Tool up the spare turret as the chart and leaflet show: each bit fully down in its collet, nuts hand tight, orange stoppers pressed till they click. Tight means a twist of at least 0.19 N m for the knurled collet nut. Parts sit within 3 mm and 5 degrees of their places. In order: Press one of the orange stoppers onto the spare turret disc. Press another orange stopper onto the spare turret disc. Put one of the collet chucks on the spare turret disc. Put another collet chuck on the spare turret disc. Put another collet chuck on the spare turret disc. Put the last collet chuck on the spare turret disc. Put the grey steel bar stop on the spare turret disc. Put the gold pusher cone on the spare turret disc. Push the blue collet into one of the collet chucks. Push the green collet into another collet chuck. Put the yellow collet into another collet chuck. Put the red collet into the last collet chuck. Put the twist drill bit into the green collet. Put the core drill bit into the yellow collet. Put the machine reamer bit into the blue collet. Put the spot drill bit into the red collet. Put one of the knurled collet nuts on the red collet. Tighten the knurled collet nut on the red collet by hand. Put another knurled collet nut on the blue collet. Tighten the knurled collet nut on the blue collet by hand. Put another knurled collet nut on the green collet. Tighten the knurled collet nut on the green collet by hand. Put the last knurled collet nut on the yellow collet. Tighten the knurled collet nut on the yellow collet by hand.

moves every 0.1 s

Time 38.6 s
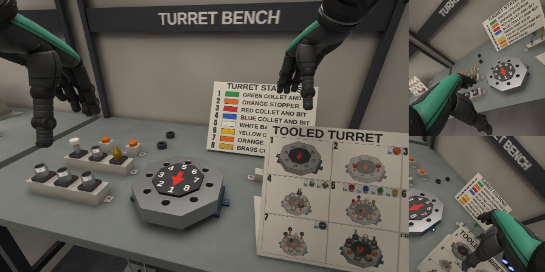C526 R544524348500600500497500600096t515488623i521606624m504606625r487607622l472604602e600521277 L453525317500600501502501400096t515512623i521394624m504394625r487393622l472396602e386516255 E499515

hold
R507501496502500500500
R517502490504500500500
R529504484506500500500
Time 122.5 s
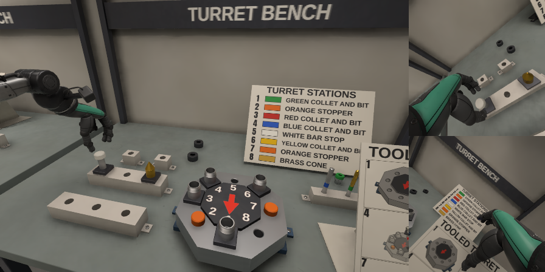C526 R598532320499591542498458591096t515488623i521606624m504606625r487607622l472604602e627538208 L422569381501600500477500403047t515484625i524423625m507423625r490460566l478461560e399526275 E499515

L481508513
L492504506
hold
hold
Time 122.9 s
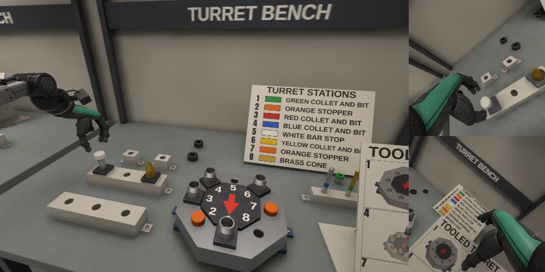C526 R598532320499591542498458591096t515488623i521606624m504606625r487607622l472604602e627538208 L419571384500600500477500403047t515484625i524423625m507423625r490460566l478461560e402528277 E499515

L500500499
hold
hold
hold
L500511501
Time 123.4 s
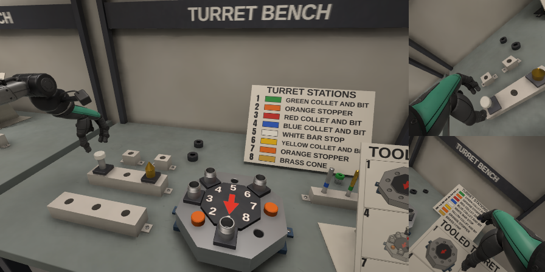C526 R598532320499591542498458591096t515488623i521606624m504606625r487607622l472604602e627538208 L419571384500600500477500403047t515484625i524423625m507423625r490460566l478461560e401528277 E499515

L500522502501500500500
L500526502
L500520501e499505500
L500511499
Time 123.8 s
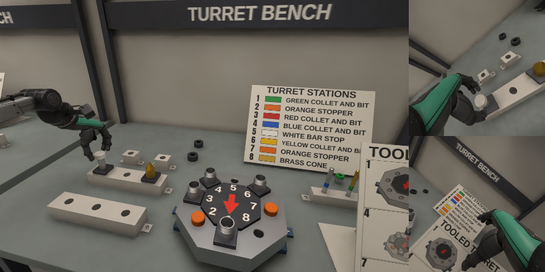C526 R598532320499591542498458591096t515488623i521606624m504606625r487607622l472604602e628538208 L419580385500600501477501403047t515484625i524423625m507423625r490460566l478461560e401531277 E499515

L500503499
hold
hold
hold
L500499500t500494500i500504500m500505500
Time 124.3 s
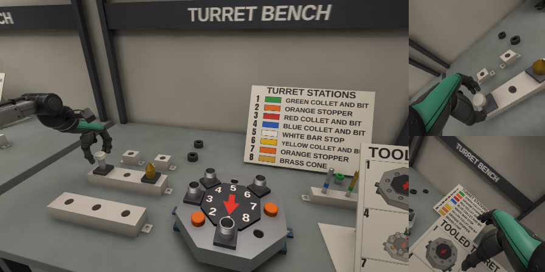C526 R598533320499591542498458591096t515488623i521606624m504606625r487607622l472604602e627538208 L418581385500600501477501403046t515484625i524423625m507423625r490460566l478461560e401532277 E499515

hold
Li500504500m500505500
Lt500495500i500504500m500505500
Lt500495500i500504500m500505500
